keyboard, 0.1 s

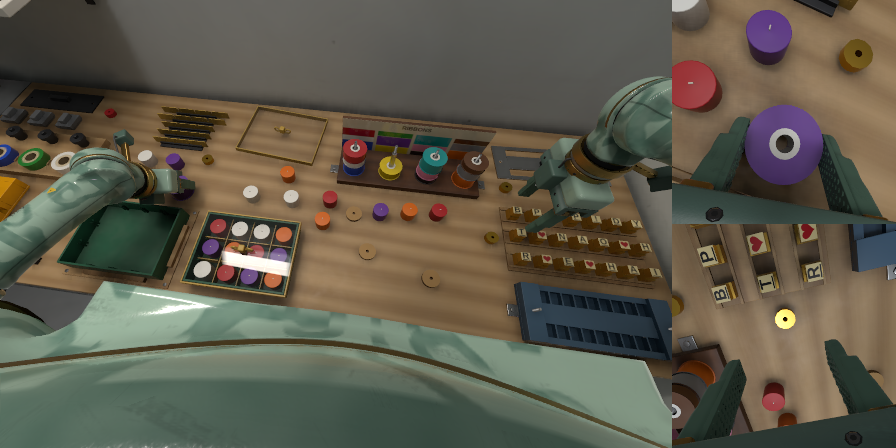R 357 425 236, -1 100 -1, -13 -1 -99, 65. L -386 542 364, -1 87 50, 100 -1 4, 55. Base. Camera 569, 0 90 43, 100 0 0

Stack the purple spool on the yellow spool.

L> r2 s1 x9
